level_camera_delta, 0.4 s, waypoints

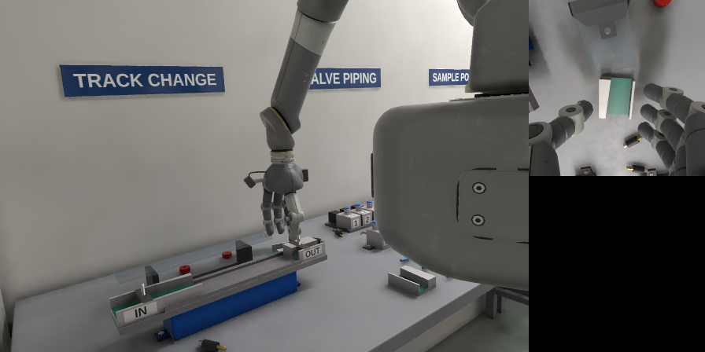R 36 295 880, 0 100 -1, -31 1 95, 64, tips 0 -45 176, 30 43 178, 0 43 178, -30 43 178. Base. Camera 361, -1 17 99, 100 7 0

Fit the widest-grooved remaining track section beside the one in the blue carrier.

R500515500500500500501t500500500i500500500m500501500r500500500 B500500500
